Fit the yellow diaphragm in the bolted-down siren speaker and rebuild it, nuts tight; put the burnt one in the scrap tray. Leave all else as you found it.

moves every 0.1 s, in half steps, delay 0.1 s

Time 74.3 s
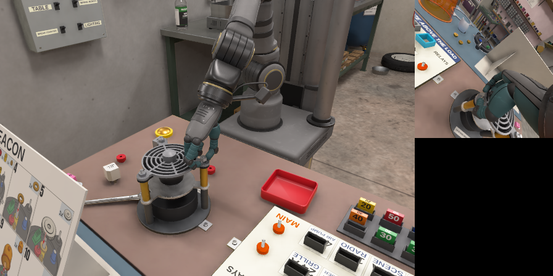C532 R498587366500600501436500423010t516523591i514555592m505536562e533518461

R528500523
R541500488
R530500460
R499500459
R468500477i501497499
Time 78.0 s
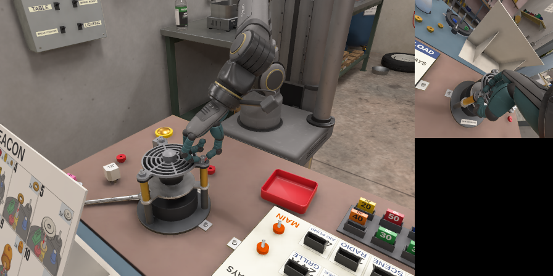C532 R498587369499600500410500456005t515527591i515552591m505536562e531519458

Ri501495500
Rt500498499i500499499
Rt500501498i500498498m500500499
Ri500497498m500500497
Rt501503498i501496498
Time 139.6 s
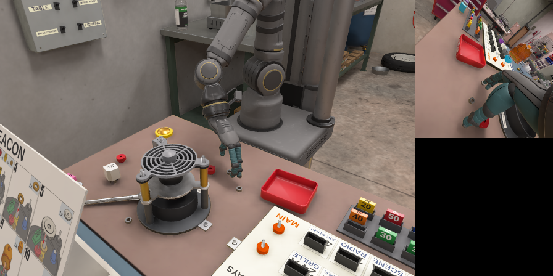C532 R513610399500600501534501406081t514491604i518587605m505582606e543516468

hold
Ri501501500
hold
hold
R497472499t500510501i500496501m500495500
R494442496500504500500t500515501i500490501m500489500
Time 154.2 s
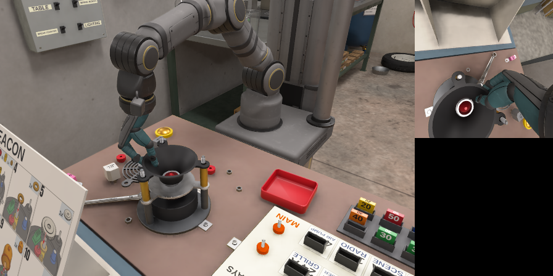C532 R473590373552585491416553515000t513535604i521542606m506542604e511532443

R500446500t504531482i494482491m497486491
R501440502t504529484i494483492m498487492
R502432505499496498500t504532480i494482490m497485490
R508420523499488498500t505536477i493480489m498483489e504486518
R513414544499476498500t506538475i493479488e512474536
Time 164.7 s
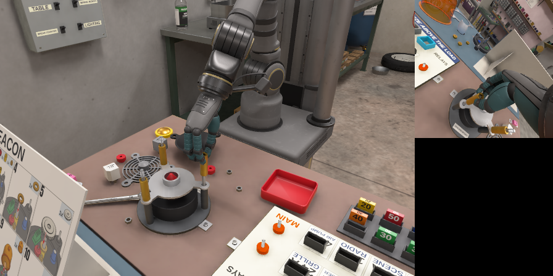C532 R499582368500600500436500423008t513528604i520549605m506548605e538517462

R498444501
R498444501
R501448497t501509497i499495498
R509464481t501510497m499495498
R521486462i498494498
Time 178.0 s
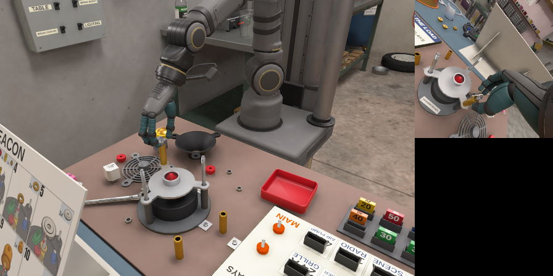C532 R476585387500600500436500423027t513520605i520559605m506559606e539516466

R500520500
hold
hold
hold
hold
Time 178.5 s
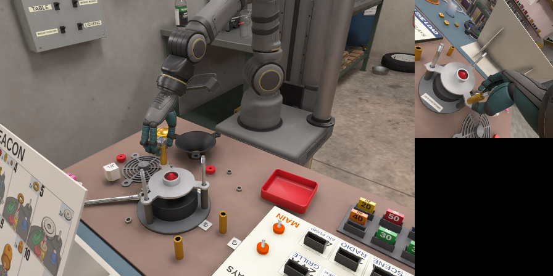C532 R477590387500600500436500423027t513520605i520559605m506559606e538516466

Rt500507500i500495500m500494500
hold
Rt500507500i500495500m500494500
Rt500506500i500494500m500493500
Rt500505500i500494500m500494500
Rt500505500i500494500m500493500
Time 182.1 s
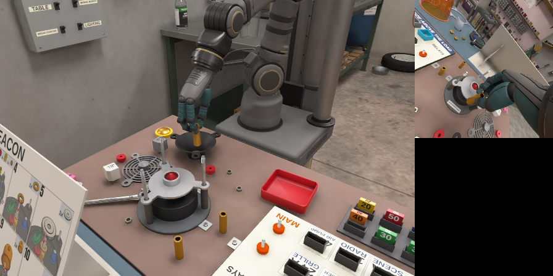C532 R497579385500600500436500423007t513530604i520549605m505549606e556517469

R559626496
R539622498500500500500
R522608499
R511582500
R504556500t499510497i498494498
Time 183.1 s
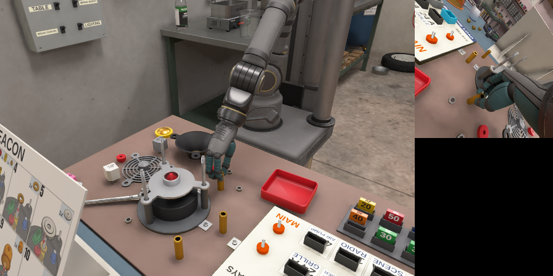C532 R508607385500600500436500423007t512529604i520549605m505549606e556518463

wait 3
Rt500508498i499496499m500496499
Rt500503499i500499499m500499499
Rt500499500i500501500m500501500
Rt500499500i500501500m500501500
Rt500498500i500502500m500502500
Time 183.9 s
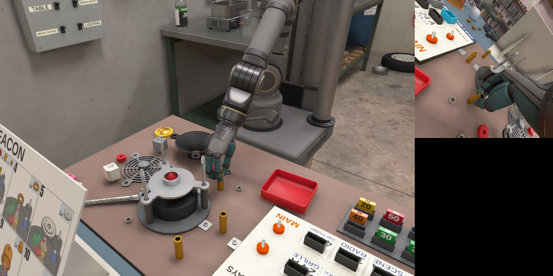C532 R508607385500600500436500423010t512528605i520550605m505550606e556518463

Rt500498500i500502500m500502500
Rt500494500i500506500m500507500
Rt500493499i500508500m500508499
Ri500506500
Rt500496500m500503500
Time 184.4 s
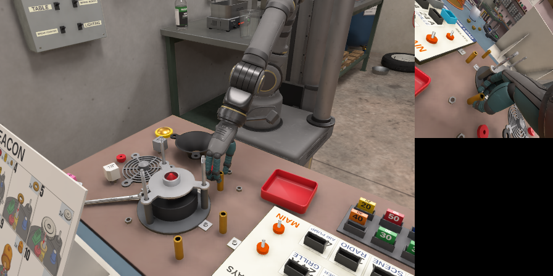C532 R508607385500600500436500423022t512522604i520557605m505557605e556518463

hold
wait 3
R498482501t501495500i500505500m500505500
R497462499t501491500i500510500m500510500
R496434500
R495412498t500494500
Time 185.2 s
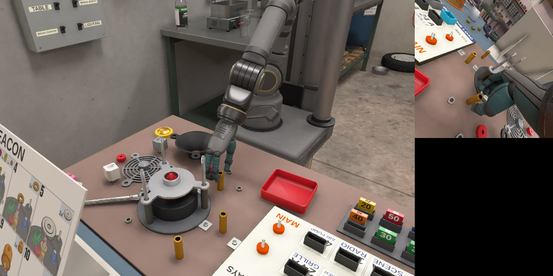C532 R508605385500600500436500423034t513516605i520563605m505563606e556518464

R487392495
R477380488
R455394476
R433422466
R408470455
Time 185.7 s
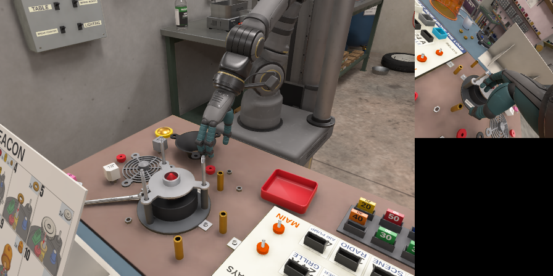C532 R505586383500600500436500423046t513510605i520568605m505569606e559518469

R397512450
R396542448
R406558452
R434562464
R462560478
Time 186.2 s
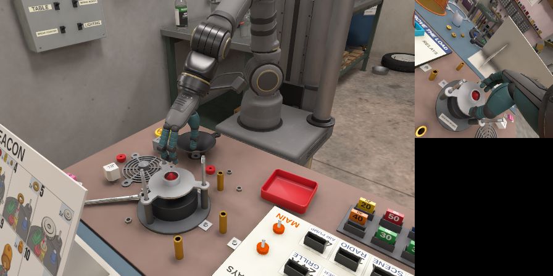C532 R487586374500600501436501423046t513510605i520568605m505569606e533517464

R484554489e455514487
R494546496
R497532499
hold
hold
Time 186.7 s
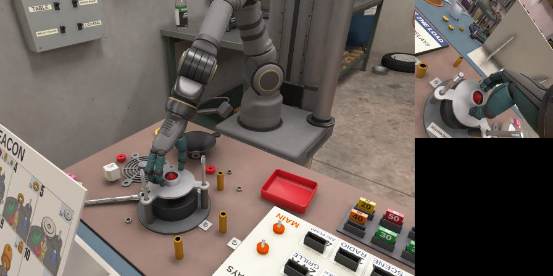C532 R482597371500600500436500423046t513510605i520568605m505569606e522520461

R500502500
hold
hold
Rt500503500i500497500m500497500
Rt500506500i500495500m500495500
Ri500495500m500495500
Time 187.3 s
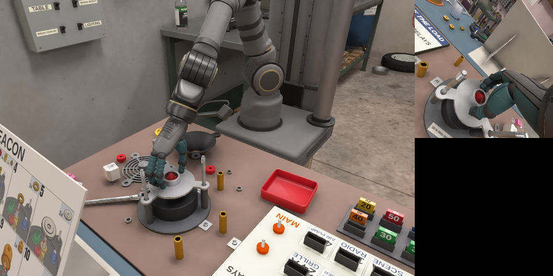C532 R482598371500600500436500423044t513511605i520567605m505568606e522520461

Rt500505500i500495500m500494500
Rt500504500i500495500m500494500
Rt500504500i500495500m500494500
Rt500501500i500495500m500494500
Rt500504499i500499500m500498499
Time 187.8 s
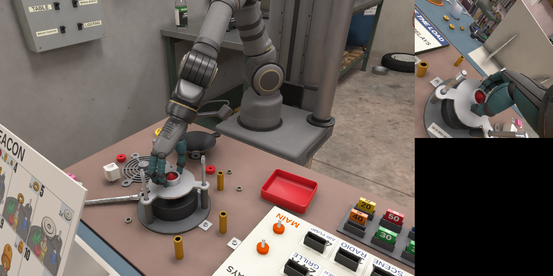C532 R482598371500600500436500423032t513516605i520561605m505560606e522520461

Rt501513497i499496499m500495498
Rt502521494i499493498m500493496
Rt502521495i499491498m500491497
Rt501515497i499493499m500492498
Rm500492498
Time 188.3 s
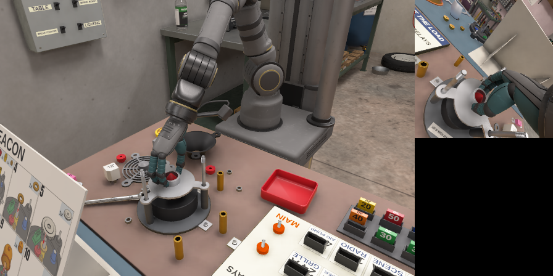C532 R482598371500600500436500423029t513518604i520560605m505560605e522520461

hold
hold
R500484500
R500466500
R500452500
R500444500
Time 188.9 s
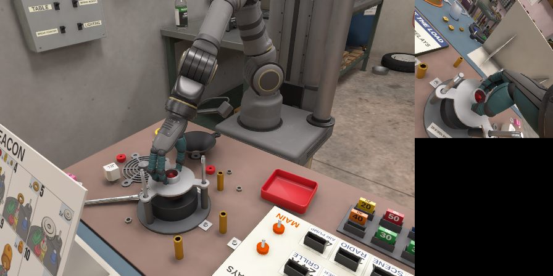C532 R482595371500600500436500423029t513518604i520560605m505559606e522520461

R498442501t502516496i499492498
R498442501t502518496i499491498m500491497
R500442500t502520495i499490498m500490497
R498442501t502521494i499490497m500490496
R500440500
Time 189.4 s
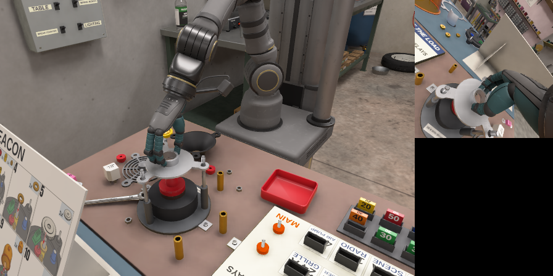C532 R482584371500600500436500423029t513518604i520560605m505559606e526519463

R500440504500498500500
R503442523500490500500
R509448544502482499500
R513468564502472499500
R516488576502466499500
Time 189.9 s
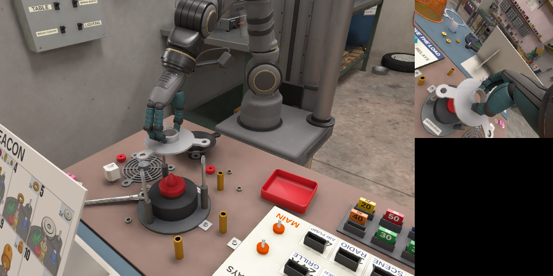C532 R483573375500600500440500420028t513519604i520560605m506559605e533517465

R516502585500462500500
R519508597497456499500
R522512608496452500500
R523518617496448500500
R525528620497446499500
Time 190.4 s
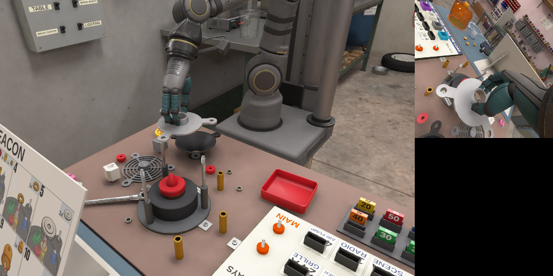C532 R487574394500600501464501407028t513519604i520560605m506559605e553517465

R526546618499446498500
R523568612500448500500
R521596596500456500500
R516612576502466499500
R511614550502478499500
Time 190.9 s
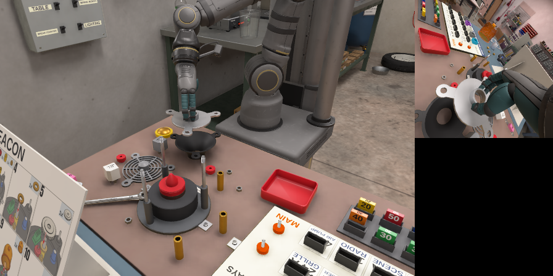C532 R491586415499600499497499400028t513519604i520560605m506559605e559518470

R506598528502486499500
R504572514t503520495m499490497
R502548504
hold
hold
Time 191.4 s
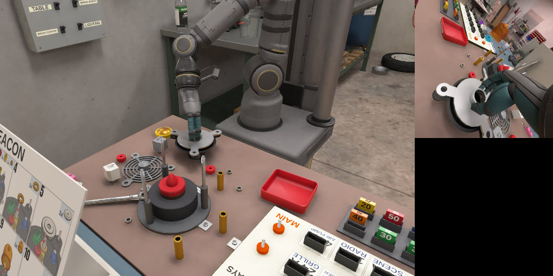C532 R492602420500600500505500400028t514518605i520560605m505559605e551516471

hold
hold
R498500501t500519495i499491498m500492497
Rt500508498i500496499m500496499
Rt500499500i500501500m500501500
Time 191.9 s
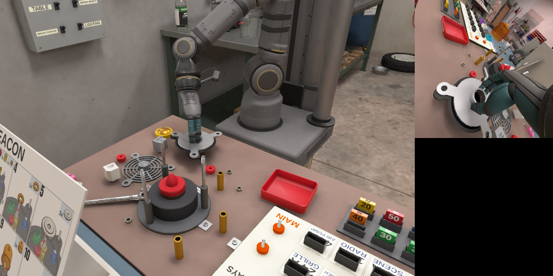C532 R492603420500600500505500400028t514518605i520560605m505559605e550516470

hold
Rt500499500i500502500m500502500
Rt500498500i500502500m500502500
Rt500496500i500504500m500504500
Rt500493500i500507500m500507500
Rt499495500i500505500
hold
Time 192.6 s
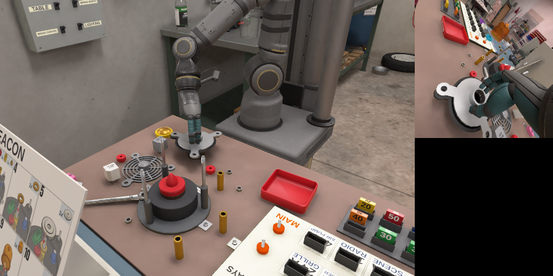C532 R492603420500600500505500400042t514512605i520567605m505565606e550516470

Rm501502500
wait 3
R499480498t499497500i500504500m500504500
R499456498t499491500i500509500m500509500
R498426496500502500500e544508496
R498402495500504500500t500494500
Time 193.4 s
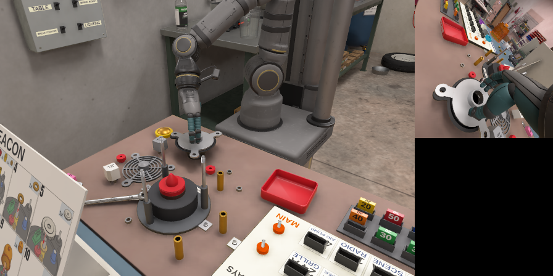C532 R492601420500600500505500400052t513507605i520572605m506572606e552516471

R495384485500508500500
R493374470500514500500
R489382450499524498500
R484402430499534498500
R481438412499542498500
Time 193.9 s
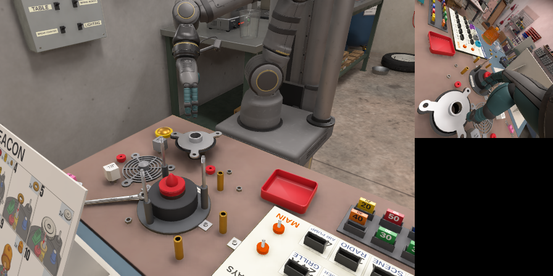C532 R491579416499600500498500400063t513501605i520577605m506577606e560518470

R477472403500546500500
R476506397500550500500e476496476
R476528397498550501500
R475544395498552501500
R477550399498550501500
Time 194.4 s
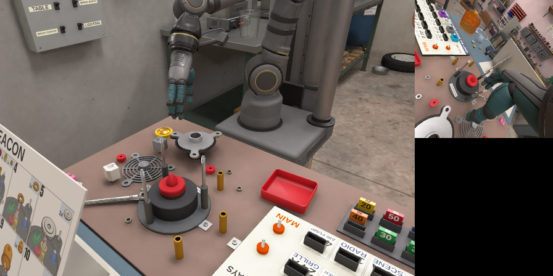C532 R487574398500600502468501405063t513501605i520577605m506577606e557518467

R481544412498542501500
R486536430496532502500
R489534446498526501500
R490524452496522502500
R488524453496522502500
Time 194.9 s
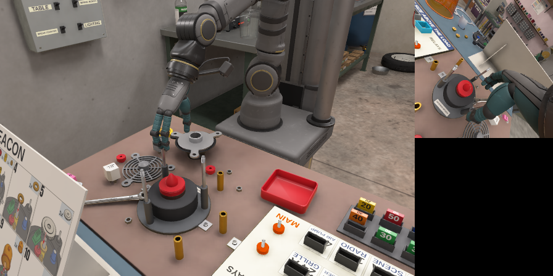C532 R484582382500600502443502418063t513501605i520577605m506577606e545517464

R485544446495524502500
R485574441496526502500
R488590453498520501500
R493582470
R497566488
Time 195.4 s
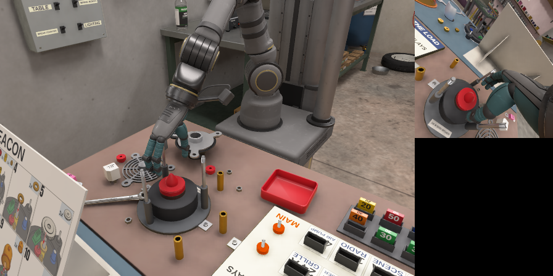C532 R482592372501600500431501427063t513501605i520577605m506577606e523520463

R499550498
R498532501
R498518501
hold
R500502500500502500500
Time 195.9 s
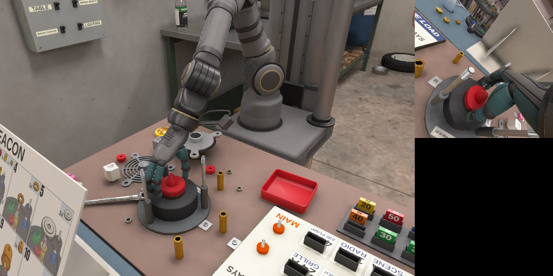C532 R482602371500600500430500429063t513501605i520577605m506577606e519522459

hold
hold
R498500501
hold
Rt500502500i500496500m500497500
Rt500504500i500494500m500495500
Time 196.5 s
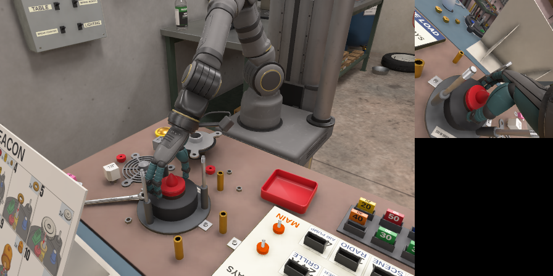C532 R482602371500600500429500429063t513501605i520577605m506577606e520522459

Ri500494500
Rt500504500i500494500m500495500
Rt500504500i500494500m500495500
Rt500504500i500494500m500495500
Rt500500499i500498500m500495500
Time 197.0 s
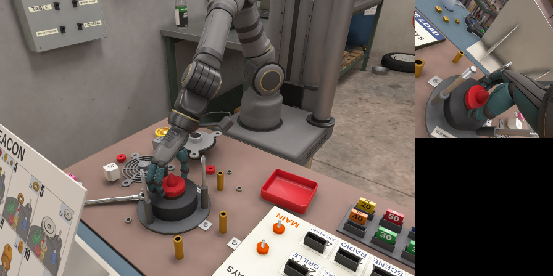C532 R482602371500600500429500429051t513506605i520568605m506570606e520522459

Rt500499500i500501500m500494500
Rt500501500i500499500m500499500
Rt500507500i499497500m500499499
Rt500512500i499495500m500498499
Rt500513500i499495500m500495499
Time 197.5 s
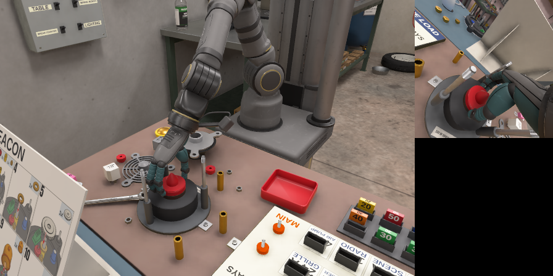C532 R482602371500600500429500429049t513506604i520567605m506567605e520522459

Ri500494500
Rt501511499i500493499m500493498
hold
Rm499493499
hold
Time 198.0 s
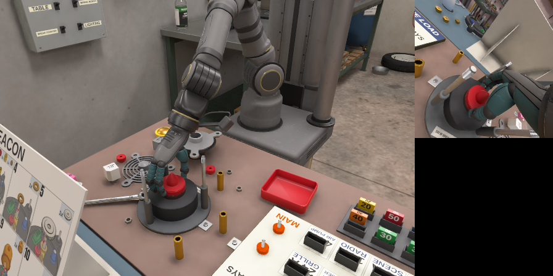C532 R482602371500600500429500429047t513507604i520566605m506566605e520522459

hold
R498484501
R500466500
R500444500
R502426499
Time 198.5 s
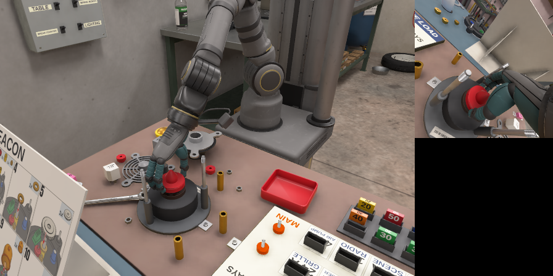C532 R482600371500600500429500429047t513507604i520566605m505566605e520521460

R500404500e525488522
R504384500e529486522
R509370500t500513500m500495499
R517362499
R528362499
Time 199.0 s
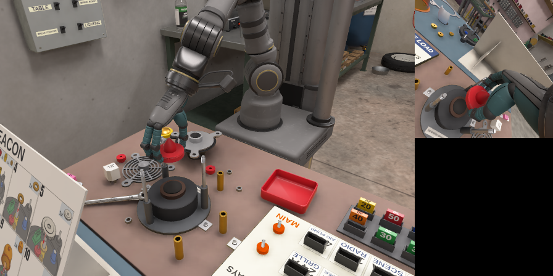C532 R483579371500600500429500430047t513507605i520566605m505566605e525519463

R542368497
R566396495
R587432494
R601488495
R602540494
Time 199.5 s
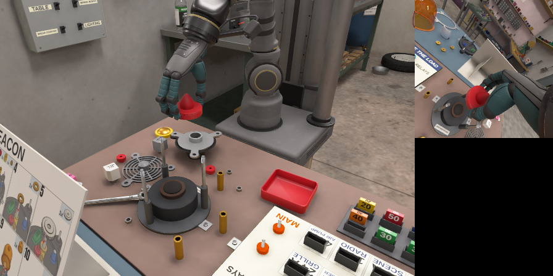C532 R494558370500600500429500429047t512507605i520566605m505566605e535517464

R590584495e586504497
R573612496
R554628498
R541636499e513504485
R530640500e516506473
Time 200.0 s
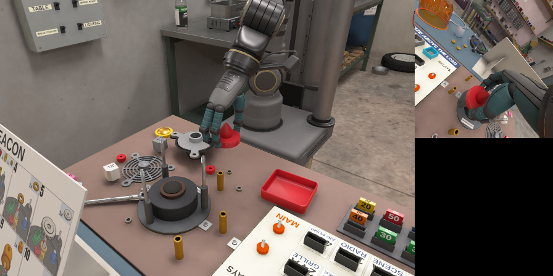C532 R510576369500600500429500429047t512507605i520566605m505566605e550517464

R522640499
R515640500
R509636500
R503620501
R499600503
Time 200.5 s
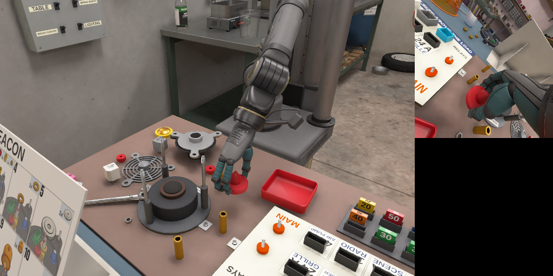C532 R514603369500600500429500429047t512507605i520566605m505566605e556520455

R499574503
R499550503
R498528501
hold
hold
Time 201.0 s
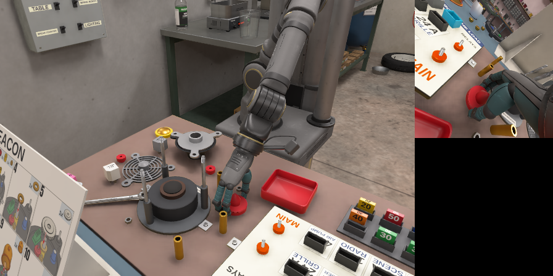C532 R514615369500600500429500429047t512507605i520566605m505566605e560524447

hold
hold
Rt501509499i499496499m501496499
Rt500503500i500499500m500499500
Rt500499500i500501500m500501500
Rt500499500i500501500
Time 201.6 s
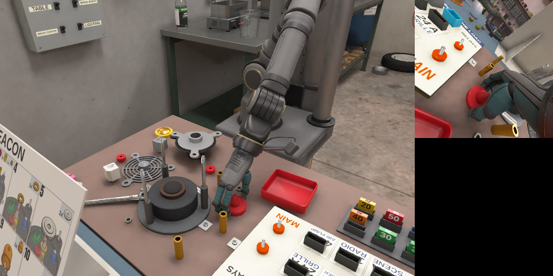C532 R514616369500600500429500429048t512506605i520566605m506567605e560524447

Rt500498500i500502500m500502500
Rt500498500i500502500m500503500
Rt500494500i500507500m500507500
Ri500509500m500509500
Rt500497500
Rt500501500
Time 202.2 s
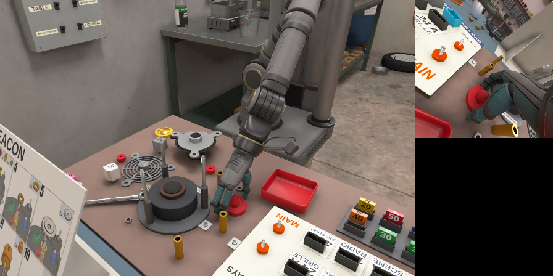C532 R514616369500600500429500429061t512500605i520573605m505574606e560524447

hold
hold
R498476501i499499500
R498452501t500505500i499497500m500497499
R498420501t500501500i500499500m500499500
R496396500e468472560
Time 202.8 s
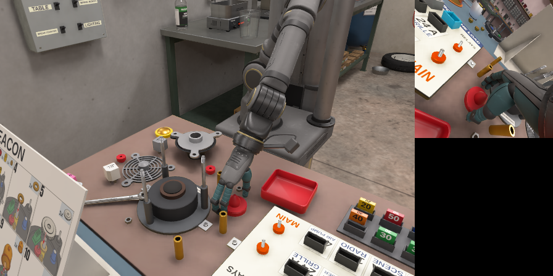C532 R514613369500600500429500429063t512502605i520576605m505577605e560523448

R493374499i500501500m500501500e452470569
R487362501500500500500i500501500e439470571
R476356504e442478561
R463358505e460486544
R442376506
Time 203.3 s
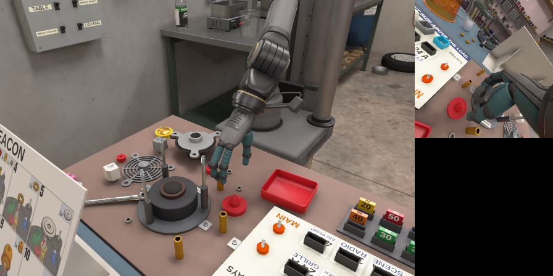C532 R513589369500600499430499429062t512502605i520576605m505577605e551517461

R422400506
R398452508
R382504511
R381556509
R394592508
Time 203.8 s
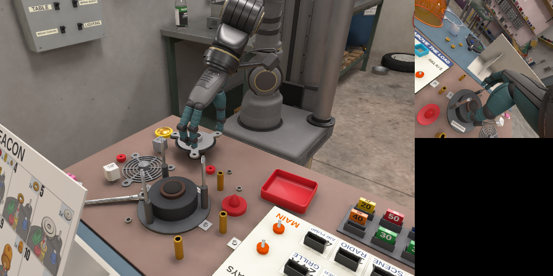C532 R498573370500600500429500429062t512502605i520576605m505577605e540516464

R423618504
R446630502
R470618502
R486598502
R494574501
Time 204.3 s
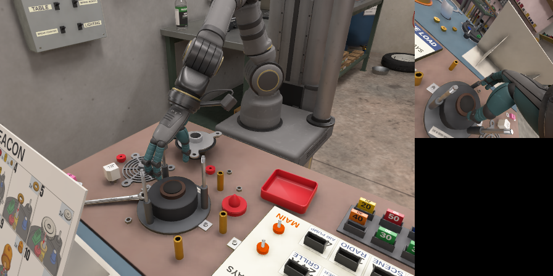C532 R482593371500600500429500429062t512502605i520577605m505577605e521520462

R498556501
R500538500
R500520500
hold
hold
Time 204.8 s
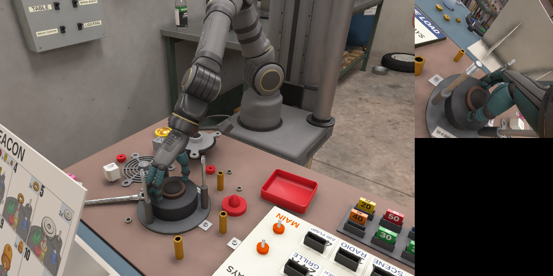C532 R482604371500600500429500429062t512502605i520577605m505577605e518522459

hold
hold
Rt500504500i500494500m500495500
hold
Ri500494500m500495500
Rt500504500i500494500m500495500
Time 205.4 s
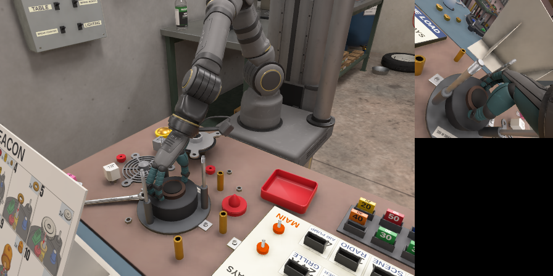C532 R482605371500600500429500429055t512505605i520572605m505573605e518522459

Ri500495500m500495500
Rt500504500i500495500m500495500
Rt500499500i500501500m500495500
Rt501500500i500499500m500499500
Rt501505500i500498500m500499500
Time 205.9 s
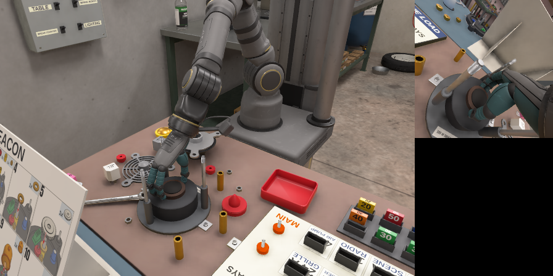C532 R482605371500600500429500429050t512506605i520568605m505567605e518522459

Rt500509500i500496500m500498500
hold
Ri499496500
Rm500496499
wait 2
R498484501
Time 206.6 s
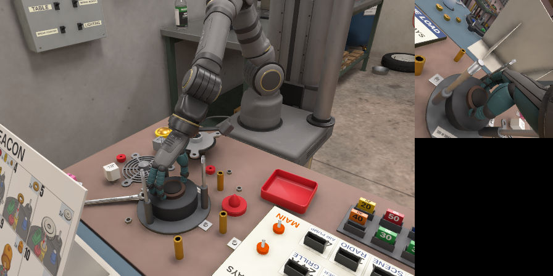C532 R482605371500600500429500429048t512507605i520568605m505568605e518522459

R498464501
R500440500e513492520
R503420501500498500500e519488524
R507398501500496500500e527486527
R512378503500494500500
